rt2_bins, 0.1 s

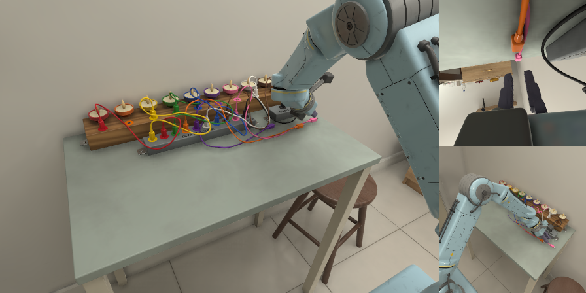R 605 -168 839, 17 -74 -65, 98 22 0, 18. Base. Camera 91 419 1244, 71 -38 -60, -45 -89 2

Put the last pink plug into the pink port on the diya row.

0 130 122 124 128 128 128 181 128 128 128
